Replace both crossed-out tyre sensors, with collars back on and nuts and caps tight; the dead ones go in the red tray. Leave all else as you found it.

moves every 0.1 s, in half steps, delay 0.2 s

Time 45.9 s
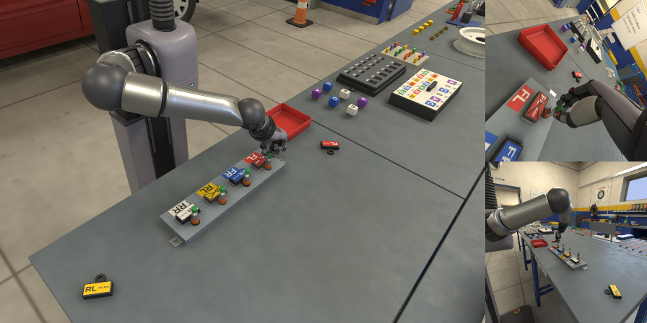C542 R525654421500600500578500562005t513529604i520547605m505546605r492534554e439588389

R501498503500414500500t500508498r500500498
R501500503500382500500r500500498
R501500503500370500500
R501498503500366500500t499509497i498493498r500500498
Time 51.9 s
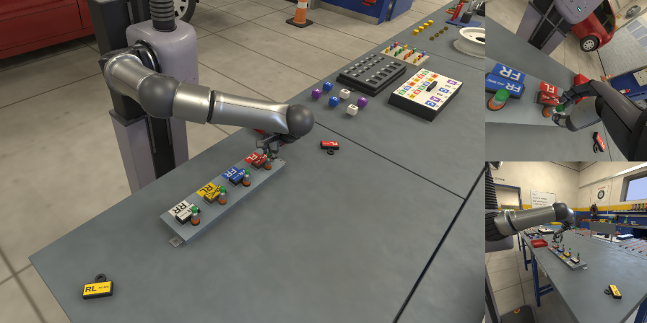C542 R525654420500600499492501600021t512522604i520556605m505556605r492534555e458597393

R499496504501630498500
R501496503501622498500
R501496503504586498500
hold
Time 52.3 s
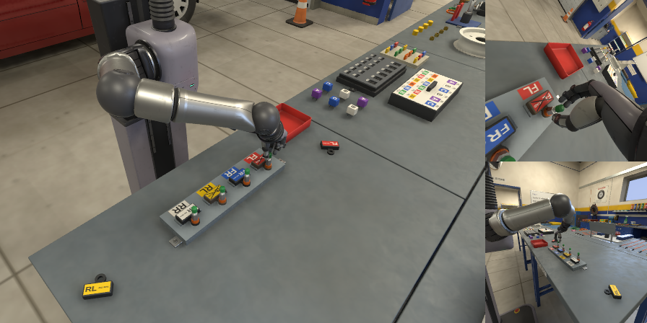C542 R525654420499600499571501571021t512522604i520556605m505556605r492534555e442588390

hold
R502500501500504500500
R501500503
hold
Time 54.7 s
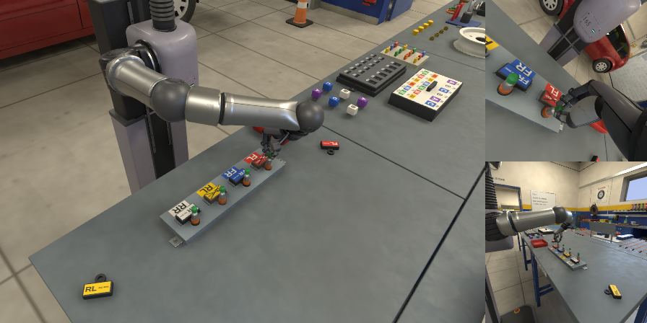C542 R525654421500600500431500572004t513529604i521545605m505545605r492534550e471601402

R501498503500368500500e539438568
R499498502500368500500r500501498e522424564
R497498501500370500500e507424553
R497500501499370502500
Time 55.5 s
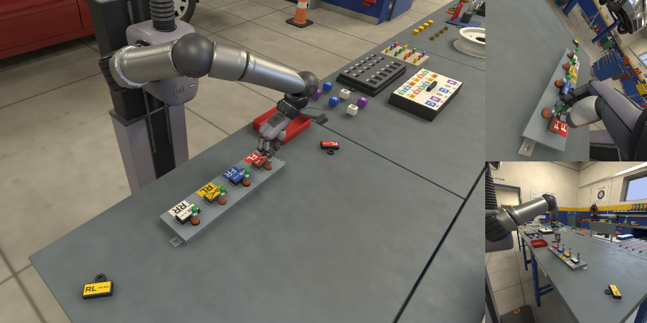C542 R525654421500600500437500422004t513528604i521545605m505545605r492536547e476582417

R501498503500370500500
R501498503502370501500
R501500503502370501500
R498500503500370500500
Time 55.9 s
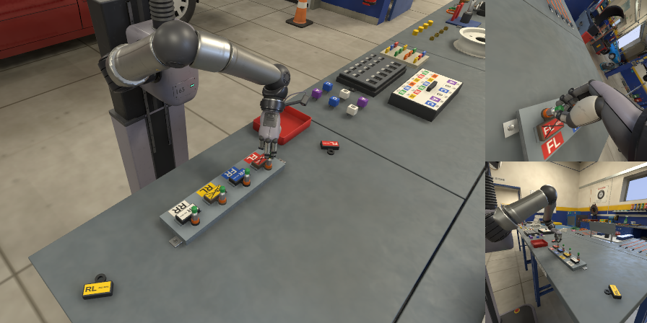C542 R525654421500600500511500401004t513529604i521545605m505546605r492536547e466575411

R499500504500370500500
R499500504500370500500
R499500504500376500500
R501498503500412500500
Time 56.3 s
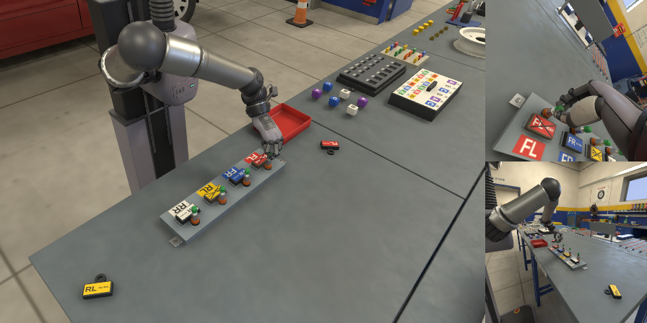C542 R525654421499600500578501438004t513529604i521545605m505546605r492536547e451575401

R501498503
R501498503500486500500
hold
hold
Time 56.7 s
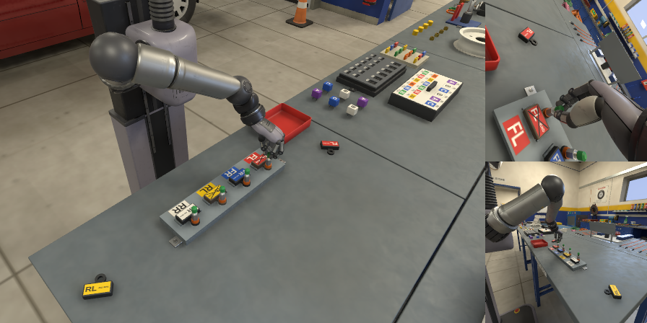C542 R525654421500600500593500463004t513529604i521545605m505546605r492536547e443577396

R501500503500502500500t500507498i499496498m500497498
R501500503500506500500t500502500i500499500m500499500
R501500503500512500500t500499500i500501500m500501500
R501500503500524500500t500498500i500502500m500502500
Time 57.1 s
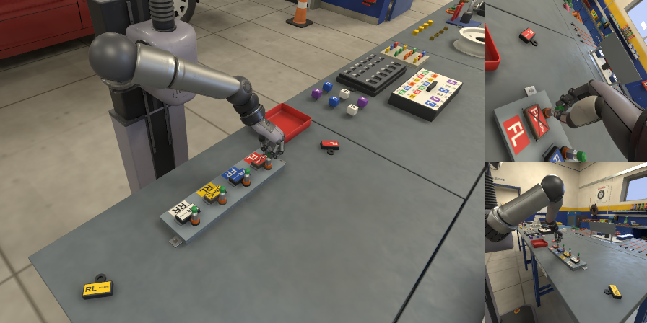C542 R525654421500600500592500461005t513528604i521546606m506546605r492536547e443577396

R501500503500556500500t500497500i500503500m500503500
R501500503500592500500t500496500i500505500m500504500
R501498503498618499500t500495500i499510500m500510500r500499504
R502498501497628501500t500498500i499508500m500508500
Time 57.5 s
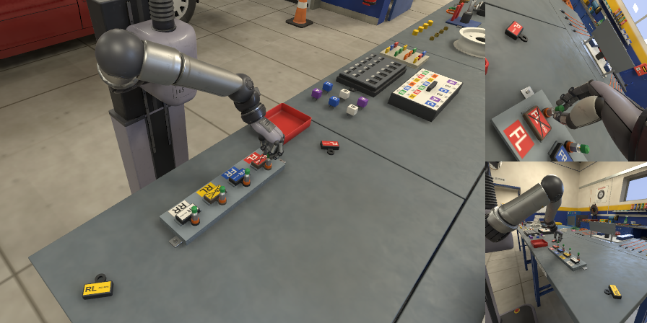C542 R525654421500600501577501437011t512525604i521549606m506549605r492536547e449575400

R502498501497630501500t500499500i499505500m500505500r500499504
R501498503498630499500r500499505
R499498502498630499500
R499498502500630500500r500499504
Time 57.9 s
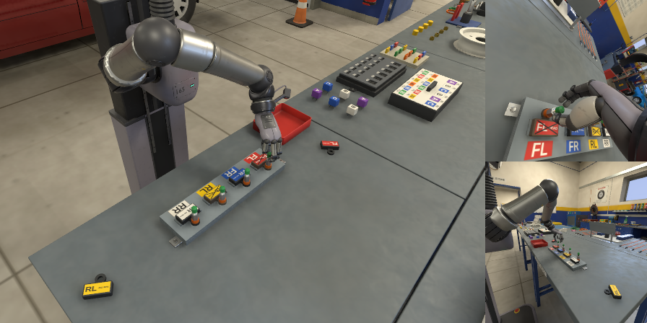C542 R525654421500600500510500401021t512523604i520556606m506557605r492535552e464574411

R499500502500630500500
R501500503500630500500
R499500502499630502500
R499498502499630502500
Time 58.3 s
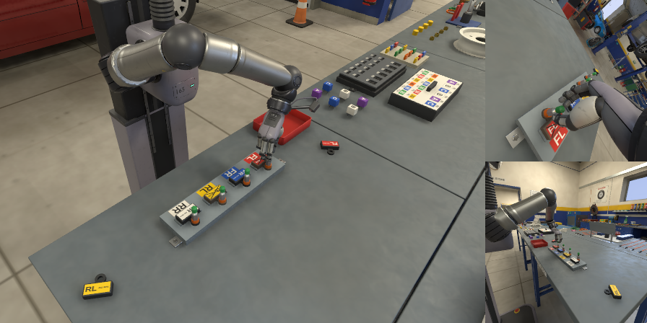C542 R525654421500600500429500430021t512522604i520556606m506557605r492534555e475581417

R499498502500630500500
R499498502500630500500
R500498500500630500500
R499498502499630502500
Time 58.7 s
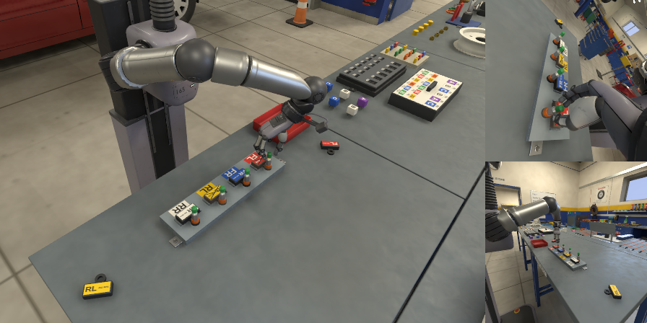C542 R525654421500600500400500492021t512522604i520556606m506557605r492534555e479588416

R499500502500630500500
R499500502500630500500e446522427
R499498502500630500500e427538409
R499498502500630500500e410544405
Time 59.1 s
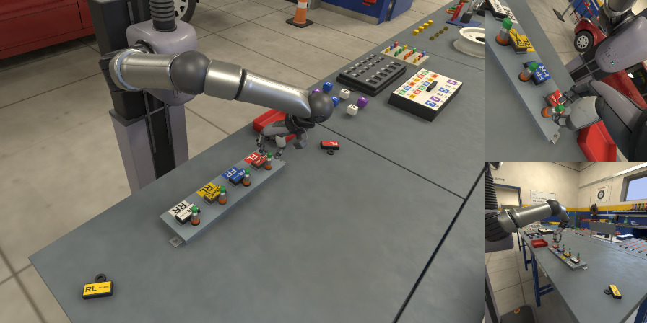C542 R525654421500600500424500565021t512522604i520556606m506557605r492534555e474592408

R498496499500630500500e401526418
R499496502500630500500
R498496503500630500500
R499496504502630501500
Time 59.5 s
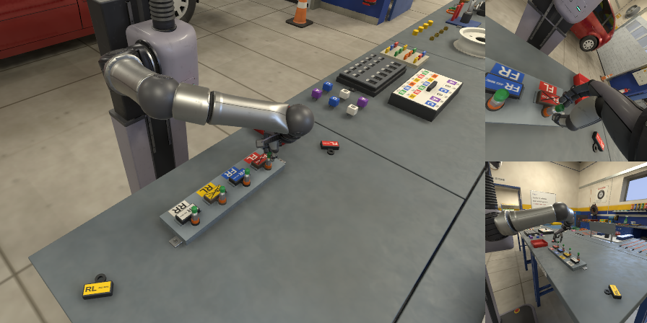C542 R525654420500600499492501600021t512522604i520556606m506557605r492534555e458596394

R499498504502632501500
R501498503501624498500
R501496503502586497500
R501496503502544497500
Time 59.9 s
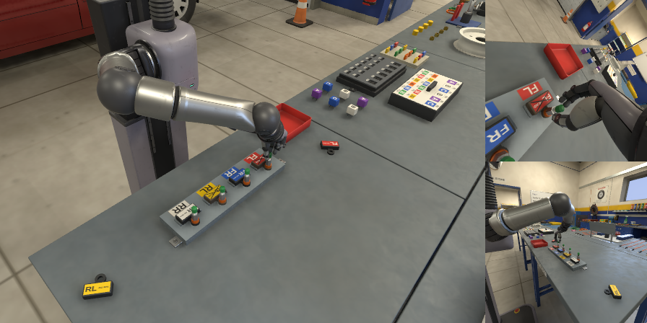C542 R525654421499600499571501571021t512522604i520556606m506557605r492534555e443587391

hold
hold
hold
Rt500504500i500495500m500495500
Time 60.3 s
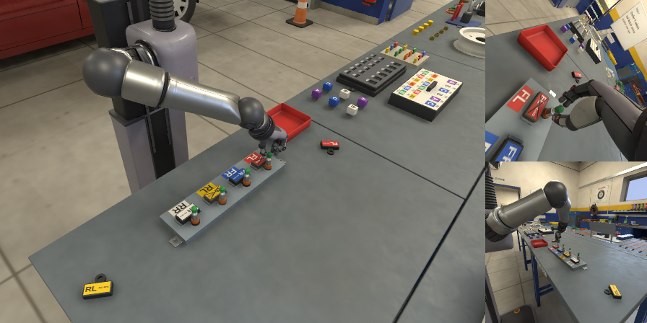C542 R525653421500600500579500562021t512522604i520556606m506557605r492534555e440582392

R501500503499498502500i500494500
R501500503499496502500t500504500i500494500m500495500
Rt500504500i500494500m500494500
R501498503500496500500t500504500i500494500m500495500
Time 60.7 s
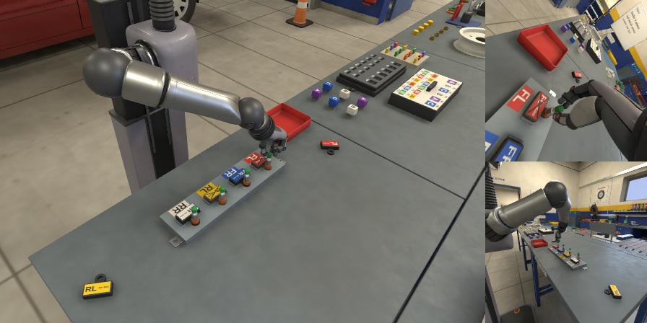C542 R525654421500600500578500563013t513526604i520551606m506552605r492534555e440582392

R501498503500494500500t500504500i500494500m500494500
R501498503500492500500t501500500i500497500m500498500
R501498503500484500500t501505498i499497498m500498498
R502500501500450500500t501510497i499496498m499496498r500500498
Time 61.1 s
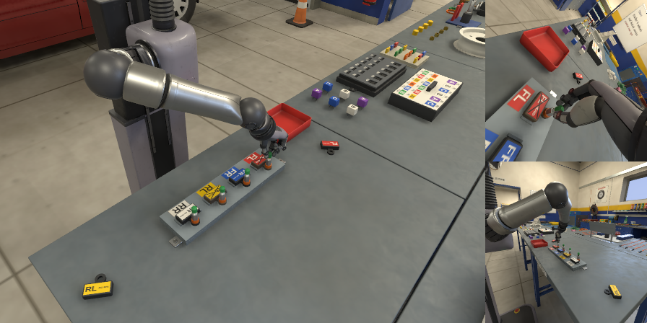C542 R525653421500600500576500565007t513527605i520547606m506548606r492534555e441583392

R502500501500412500500t501512497i499496498m499496498
R502500501500382500500t500507498i499497499m500498499r500500497
R501498503500372500500i499496498m500497498
R501498503502368501500t500507498i499495498r500500498
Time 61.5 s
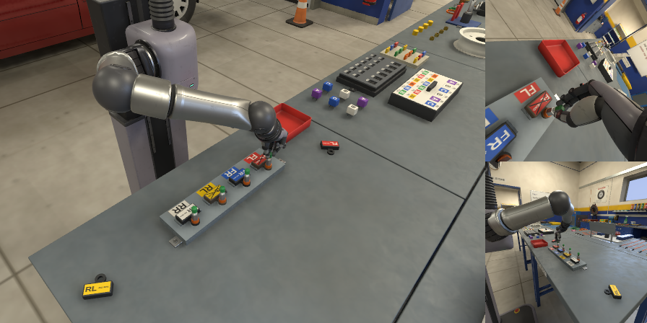C542 R525654420499600499541501591005t513529604i520547606m505547605r492534553e447592390

R499498504502368501500t501509497i499494498m500496498r500500498
R499498504502368501500r500500498
R499498504500368500500r500500498
R499498502500370500500r500500498
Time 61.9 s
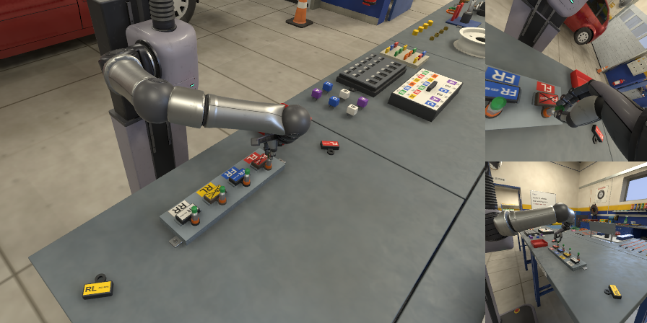C542 R525654421500600500455500589005t513529604i520547606m506547605r492534551e464599397

R499498502500370500500
R499498502498368499500e551466564
R501498503497368501500r500501498e537442566
R499498502497368501500e522422566
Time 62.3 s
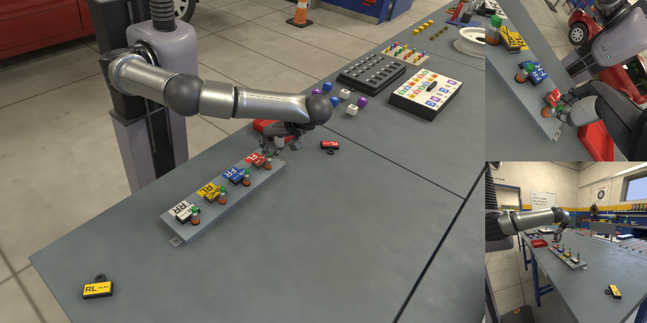C542 R525654421500600501408500540005t513529604i520547606m506547605r492534549e476599407

R499498502499370502500e508420559
R497498501499370502500
R497498501500370500500r499501500e479436520
R498498499500368500500
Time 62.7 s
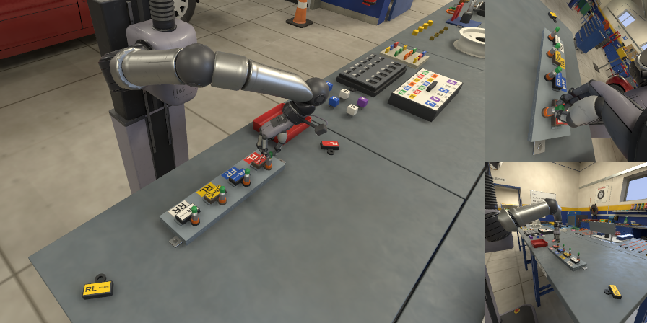C542 R525654421500600500412500453005t513529604i520547606m506547605r492535547e478586417

R499498502500368500500
R499498502500368500500
R501498503500370500500
R501498503502370501500
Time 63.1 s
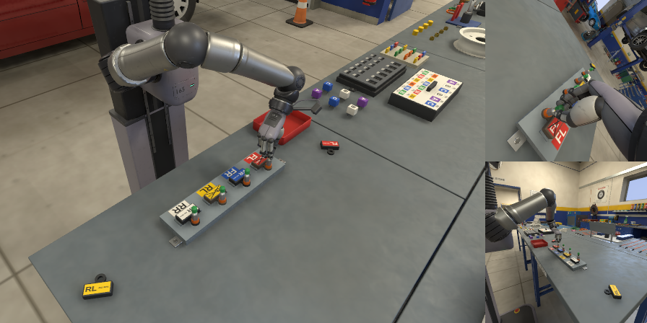C542 R525654421500600500463500407005t513529604i520547606m506547605r491536547e472577416

R501498503500370500500
R499498502500370500500
R498500503500370500500
R498500503500370500500
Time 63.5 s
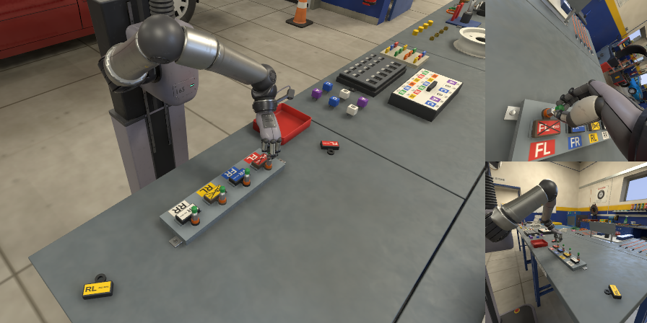C542 R525653421500600500540500408005t513529604i520547606m506547605r491536547e459572408

R499500502500376500500
R501498503498412499500
hold
hold
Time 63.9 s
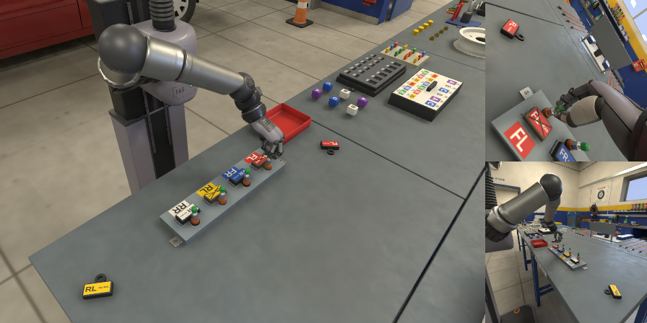C542 R525654421500600500590500457005t513529604i520546606m506547605r491536547e444575398

hold
hold
R499500502502502501500t500506498i499496498m500498499
R499500502502504501500t500502500i500499500m500499500
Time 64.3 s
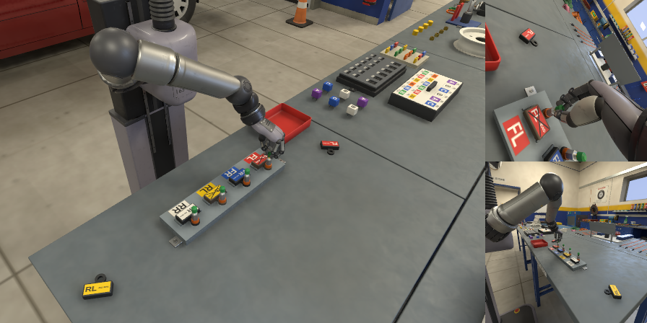C542 R525653421500600500593500463005t513529604i520546606m506547605r491536547e443575397

R501500503500512500500t500499500i500501500m500501500
R501498503500524500500t500498500i500502500m500502500
R501500503500558500500t501497500i500504500m500503500
R502500501500592500500t501496500i500505500m500504500
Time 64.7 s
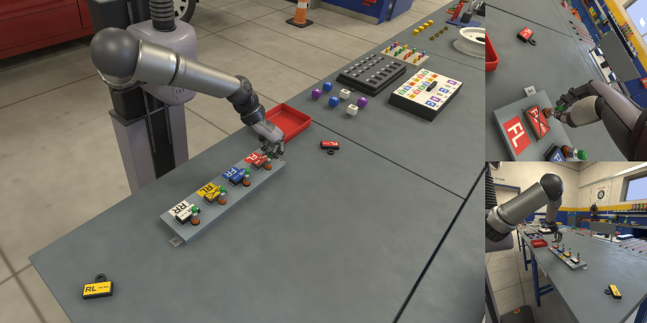C542 R525654421500600500589500454008t512527604i520548605m506549605r491536547e444575398

R502498501497618501500t500495500i500508500m500507500r500499504
R502498501497628501500t500497500r501498505
R501498503497630501500r501498505
R501498503498630499500r500499504
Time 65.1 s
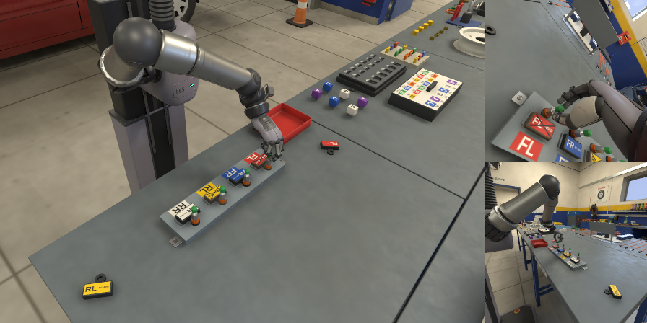C542 R525654421500600500539500408020t513523604i520556605m506556605r491534551e457572407

R501498503498630499500r500500503
R501498503500630500500i499500500
R498500503500630500500
R498500503499630502500r500500501
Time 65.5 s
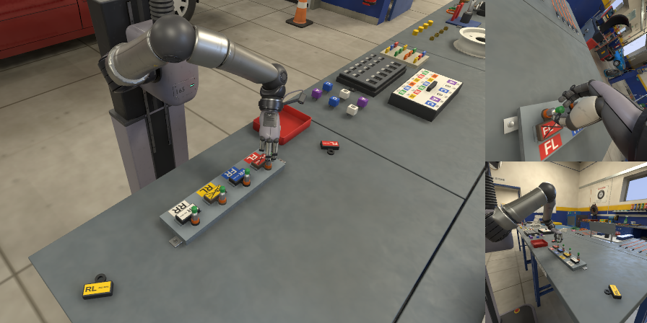C542 R525653421500600500471500404021t513523604i520557605m506556605r492534555e470576416

R499500502499630502500
R499498502500630500500
R500498500498628499500
R500498500498628499500
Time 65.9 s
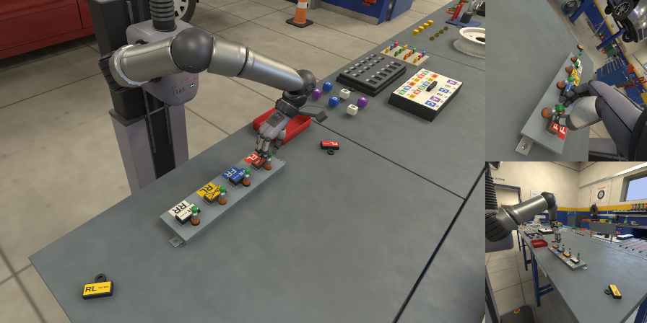C542 R525654421500600500411500454021t513523604i520556605m506556605r492534555e478584419

R499500502500630500500
R499498502500630500500
R499498502500630500500e467516446
R499498502500630500500e447524425
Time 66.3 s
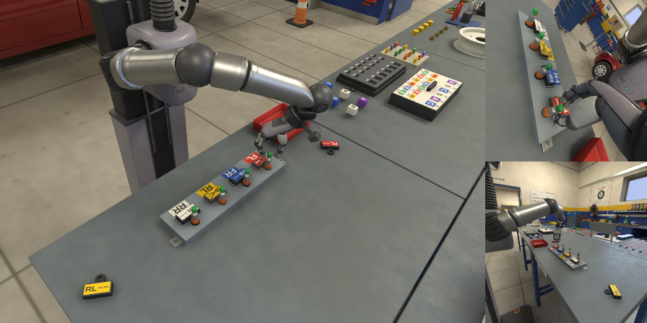C542 R525653421500600500408500540021t513523604i520556605m506556605r492534555e478590414

R499498502500630500500e427536409
R497498501502630501500e410542405
R498498499502630501500e401532415
R499496502500632500500e393514429
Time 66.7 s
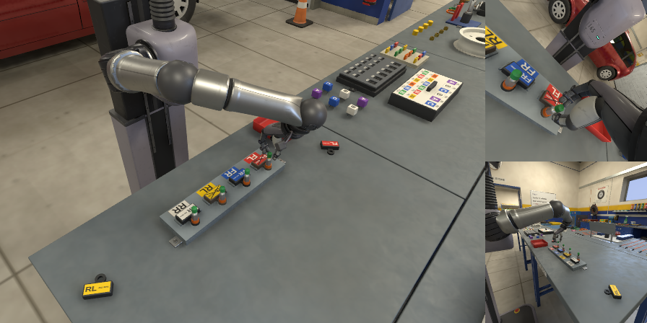C542 R525654421500600500463500593021t513523604i520556605m506556605r492534555e467595400

R501496503500632500500
R499496504500630500500
R499498504501630498500
R499498504501624498500
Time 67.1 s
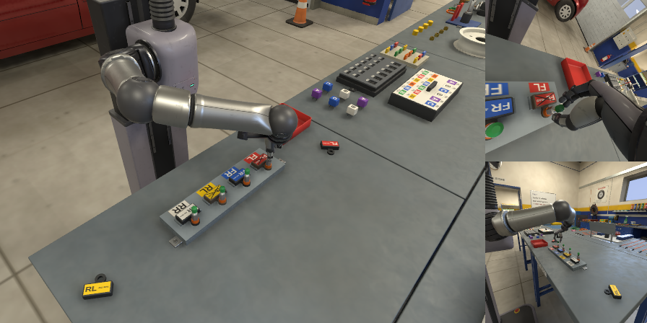C542 R525654420499600499541501591021t513523604i520556605m506556605r492534555e449594390

R499496504504586498500
R501496503504544498500
hold
hold
